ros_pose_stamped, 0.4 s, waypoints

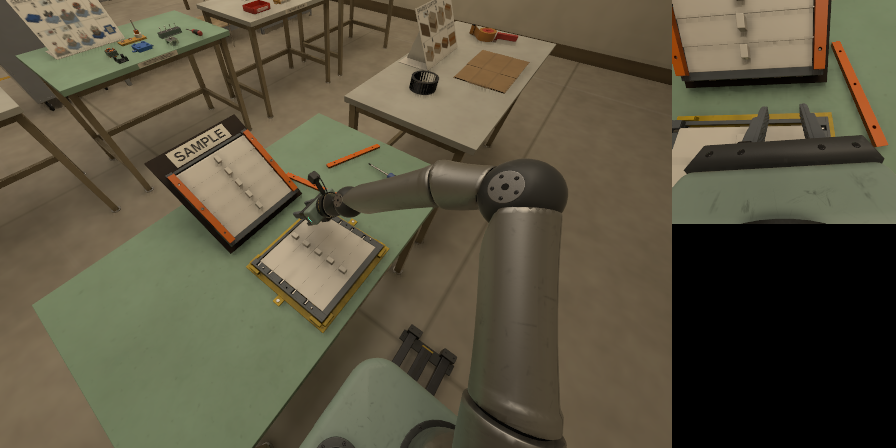R 325 612 72, -6 75 -66, 100 8 0, 44. Base. Camera -11 197 712, 45 38 -81, 64 -77 0
pose: {position: {x: 0.3245, y: 0.6117, z: 0.0724}, orientation: {x: -0.619, y: -0.668, z: -0.280, w: 0.302}}
gripper: {position: 0.0440}
base: {forward: 0.0000, left: 0.0000, turn_left: 0.000}

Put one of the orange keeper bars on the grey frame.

pose: {position: {x: 0.4688, y: 0.6817, z: 0.0667}, orientation: {x: -0.575, y: -0.683, z: -0.291, w: 0.343}}
base: {forward: -0.0002, left: 0.0000, turn_left: 0.000}
